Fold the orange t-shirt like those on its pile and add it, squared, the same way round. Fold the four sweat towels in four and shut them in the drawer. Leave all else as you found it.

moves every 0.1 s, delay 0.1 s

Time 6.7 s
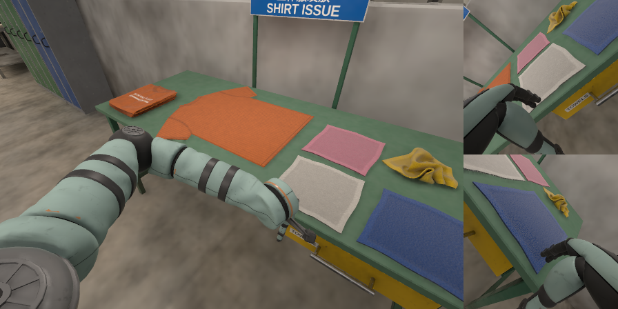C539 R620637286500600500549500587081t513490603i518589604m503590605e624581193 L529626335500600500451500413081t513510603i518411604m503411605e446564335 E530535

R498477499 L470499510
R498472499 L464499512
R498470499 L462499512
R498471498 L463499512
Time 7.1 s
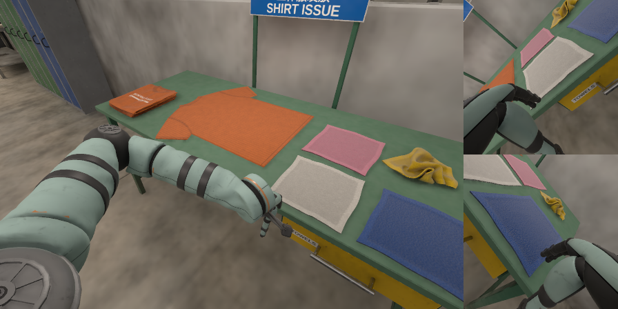C539 R619627286500600500549500587081t513490603i518589604m503590605e626574193 L516626340500600500451500413081t513510603i518411604m503411605e431561333 E530535

R499470498 L464500512
R499471498 L465500511
R499476499 L470499510e475486490
R499482499 L477498507
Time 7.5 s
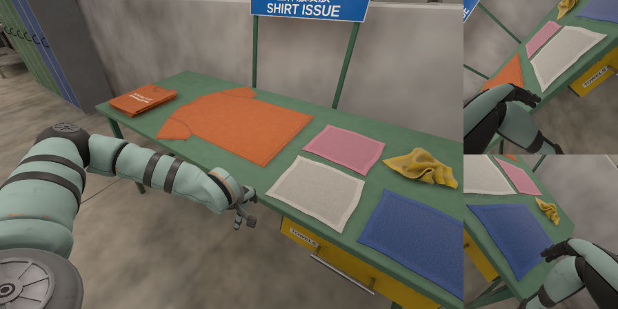C539 R619615285500600500549500587081t513490603i518589604m503590605e628567193 L501626345500600500451500413081t513510603i518411604m503411605e417556328 E530535

R500489499 L487498504
hold
hold
hold
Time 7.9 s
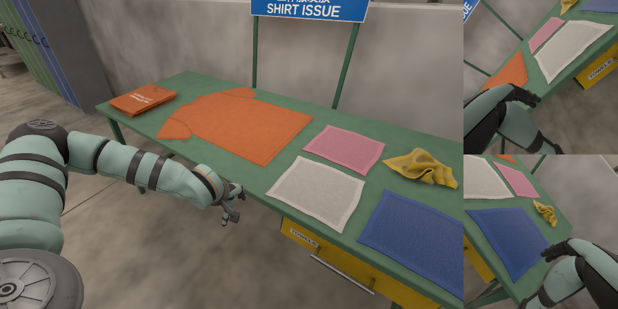C539 R619611285500600500549500587081t513490603i518589604m503590605e628565193 L496626347500600500451500413081t513510603i518411604m503411605e415555327 E530535

hold
hold
R499498499 L499498499
R498497498 L499497498
hold
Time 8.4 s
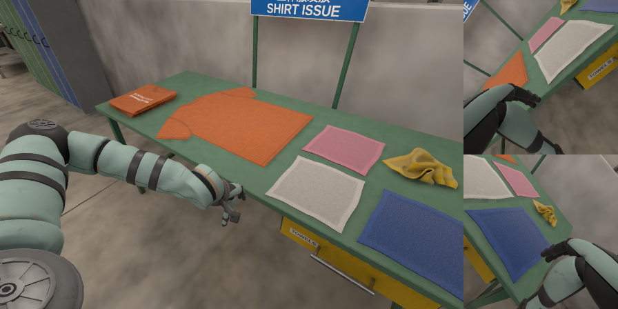C539 R619611285500600500549500587081t513490603i518589604m503590605e628565193 L496626347500600500451500413081t513510603i518411604m503411605e414554327 E530535

hold
hold
hold
R497499501501501502500
R492500503502502506500
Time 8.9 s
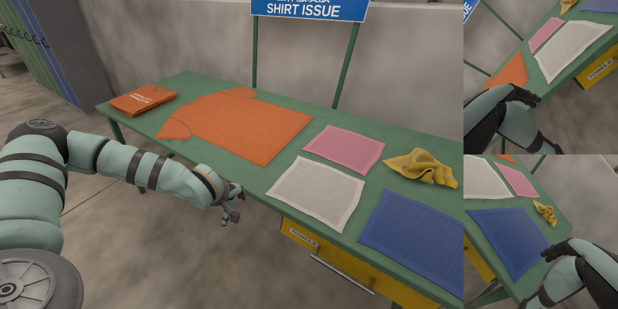C539 R619611286498600500550501587081t513490603i518589604m503590605e628566193 L496626347500600500451500413081t513510603i518411604m503411605e414554327 E530535

R487501505504502512500e499504501
R482500507505504517500e500502501
R477499509505506522500e500504503
R473497511506508527500e499507503
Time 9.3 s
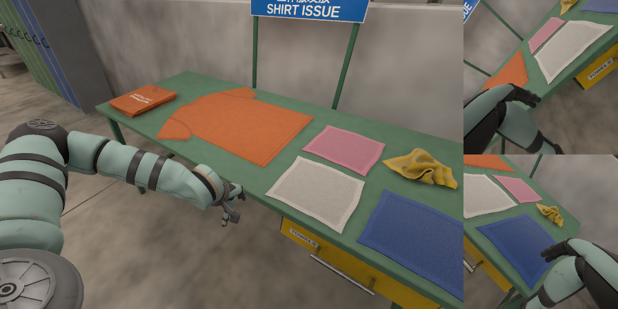C539 R610612289474596507554508584081t513490603i518589604m503590605e628567194 L496626346500600500451500413081t513510603i518411604m503411605e414555327 E530535

R470492513507510532500e499507501
R467487515507512537500e499508502
R466481516507515543500e499507502
R468474517505518548500e499506502
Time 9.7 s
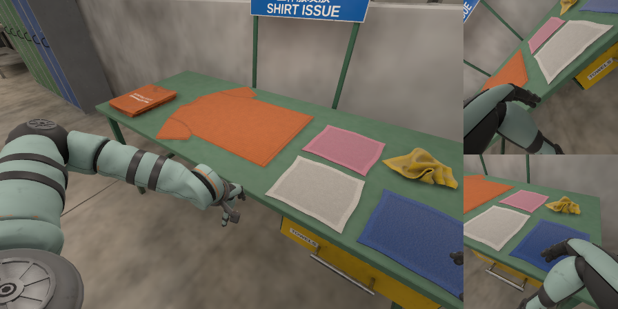C539 R594606297430566525558533575081t513490603i518589604m503590605e628570195 L496626346500600500451500413081t513510603i518411604m503411605e414554327 E530535

R473467518502520553500e499506503
R479462519500522557500e498508504
R488460519497523561500e498508504
R498461518493524565500e499505503
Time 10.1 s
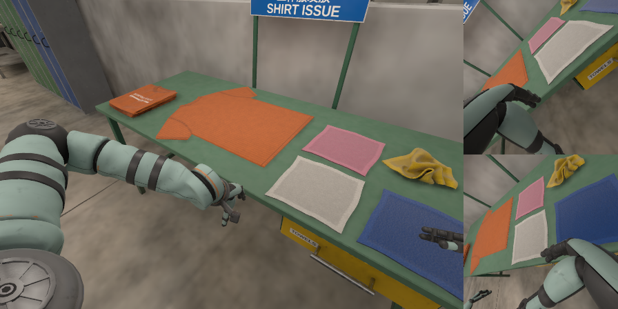C539 R585588306415495553531576557081t513490603i518589604m503590605e627573196 L496626347500600500451500413081t513510603i518411604m503411605e414555327 E530535

R510465518490525568500e499504504
R521473517487526571500e499504503
R530485516485526573500e499504503
R536499513483526573500
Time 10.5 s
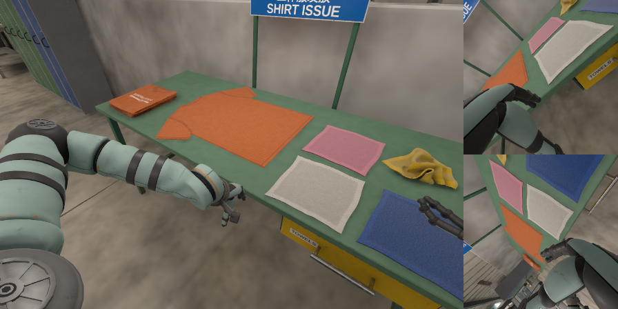C539 R596575315481448583458581541081t513490603i518589604m503590605e627574197 L496626347500600500451500413081t513510603i518411604m503411605e414555327 E530535

R539513509482526572500
R537526504482527571500
R532536498481529570500e500501504
R526541492482530568500e501498505
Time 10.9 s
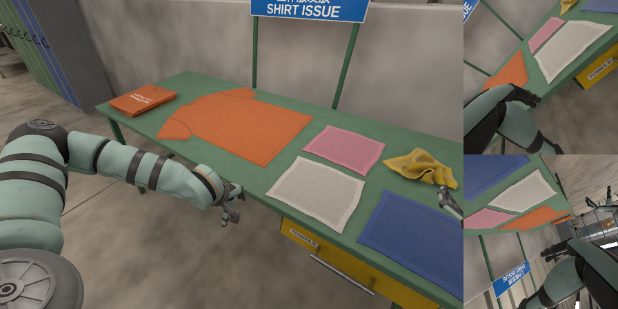C539 R615588318555498583418519555081t513490603i518589604m503590605e626575199 L496626347500600500451500413081t513510603i518411604m503411605e414555327 E530535

R519541487483532564500e501497505
R512536483484534560500e501497507
R506530481486534554500e502494506
R501522480488533546500e502493506
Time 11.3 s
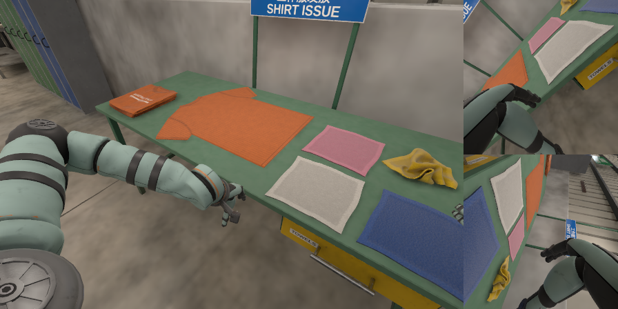C539 R621607310556571544461476589081t513490603i518589604m503590605e627574200 L496626346500600500451500413081t513510603i518411604m503411605e414555327 E530535

R498514481490531539500e502492506
R497509482491529533500e502492506
R496505484492527527500e502493506
R495502486493524522500e502493505
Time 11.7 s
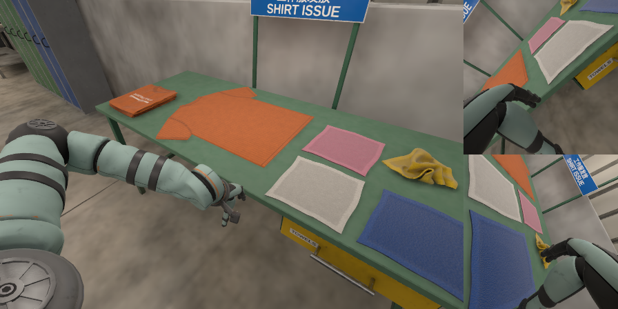C539 R619613302524596513516483597081t513490603i518589604m503590605e628570202 L496626347500600500451500413081t513510603i518411604m503411605e414555327 E530535

R496500487494521517500e501494505
R496499489495517513500e501496504
R497499492497513510500e501497503
R498499494498510507500
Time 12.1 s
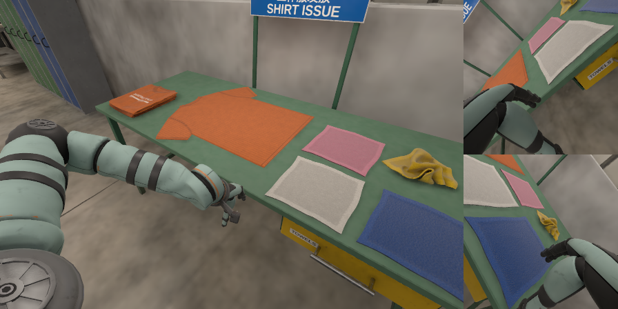C539 R617614297504600502544497590081t513490603i518589604m503590605e628568203 L496626346500600500451500413081t513510603i518411604m503411605e414554327 E530535

R498498496498506504500
R499498497499503502500
hold
hold
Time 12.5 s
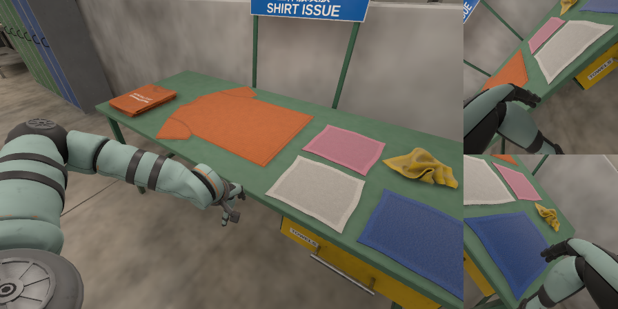C539 R617614295500600500550500587081t513490603i518589604m503590605e628567204 L496626346500600500451500413081t513510603i518411604m503411605e414554327 E530535

hold
Le498509498
Le494519495
Le493526493
Le493530492
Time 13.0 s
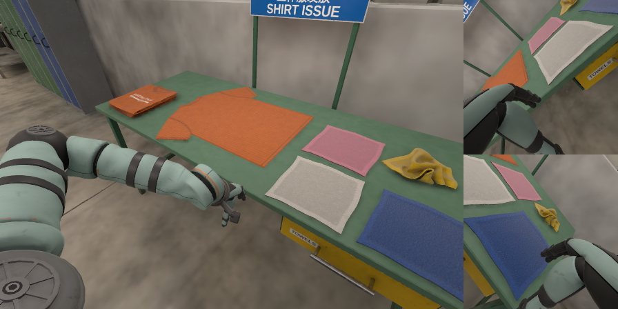C539 R617614296500600500550500587081t513490603i518589604m503590605e628567204 L496626347500600500451500413081t513510603i518411604m503411605e412562325 E530535

Le494533490
Le496534489
L500499499501500500500e498536487
Le500539485
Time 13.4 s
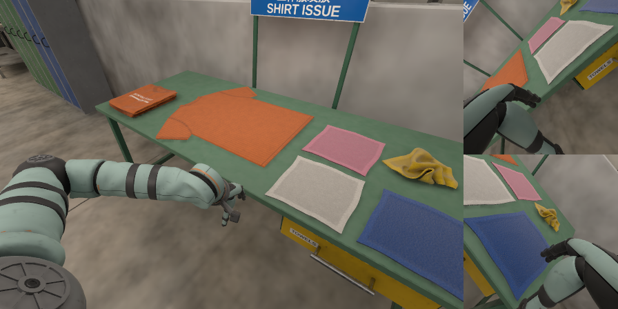C539 R617614296500600500550500587081t513490603i518589604m503590605e628567204 L496626346500600499451500413081t513510603i518411604m503411605e410576320 E530535

Le501529488
L499499499
hold
hold
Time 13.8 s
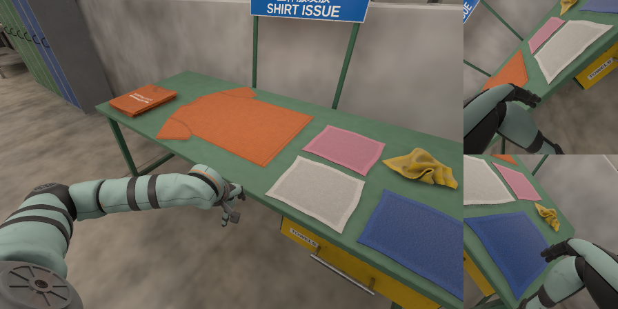C539 R617614296500600500550500587081t513490603i518589604m503590605e628567204 L496626347500600500451500413081t513510603i518411604m503411605e410583317 E530535

hold
B500501500
B501506499
B503512498
B505519498
